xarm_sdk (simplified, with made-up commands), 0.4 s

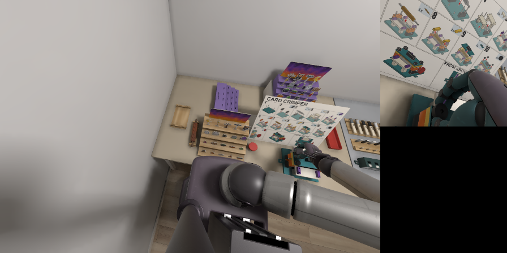R 309 -374 112, 0 0 -100, 95 -31 0, 17, tips 16 32 124, 24 63 125, 6 64 123, -10 40 59, -21 40 53. Base. Camera 0 163 880, 42 8 -90, 19 -98 0
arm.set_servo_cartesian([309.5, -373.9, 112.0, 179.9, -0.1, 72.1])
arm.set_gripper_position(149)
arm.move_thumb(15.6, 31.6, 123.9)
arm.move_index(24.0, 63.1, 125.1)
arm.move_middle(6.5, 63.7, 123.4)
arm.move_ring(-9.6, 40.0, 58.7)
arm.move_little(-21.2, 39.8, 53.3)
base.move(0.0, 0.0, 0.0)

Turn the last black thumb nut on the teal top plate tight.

arm.set_servo_cartesian([310.5, -374.2, 112.7, 179.9, -0.4, 51.9])
arm.set_gripper_position(13)
arm.move_thumb(18.3, 61.2, 111.2)
arm.move_index(21.3, 47.2, 119.2)
arm.move_middle(6.0, 54.7, 119.7)
arm.move_ring(-10.6, 41.5, 56.8)
arm.move_little(-21.1, 40.5, 52.4)
base.move(0.1, 0.0, 0.0)
